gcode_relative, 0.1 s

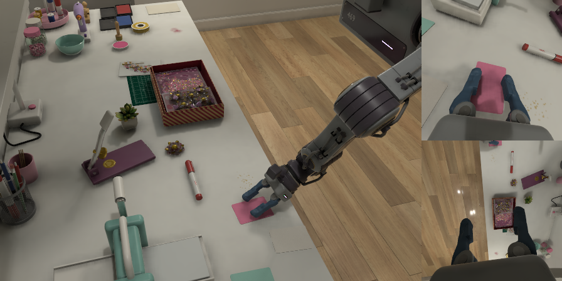R 333 -142 489, 11 19 -98, 96 22 15, 72. L 423 187 24, 82 6 -57, 7 -100 0, 36. Base. Camera 683 770 775, -19 -73 -66, -97 26 0

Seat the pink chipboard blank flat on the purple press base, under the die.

T2 G91 G1 X-5.9 Y0.2 Z-1.3
